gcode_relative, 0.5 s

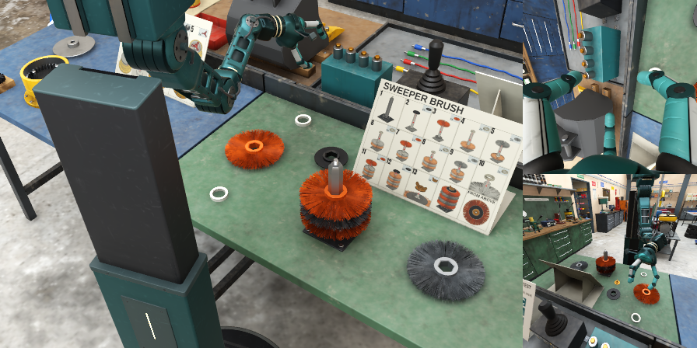R 724 -89 290, 57 -29 -77, -46 66 -60, 93, tips 0 -55 152, 47 27 152, -47 27 152. Base. Camera -794 -607 1217, 68 32 -66, 36 -93 -7

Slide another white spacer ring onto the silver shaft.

G91 G1 X-0.2 Y-0.1 Z-38.4 A0.0 B0.0 C0.0 S93.0
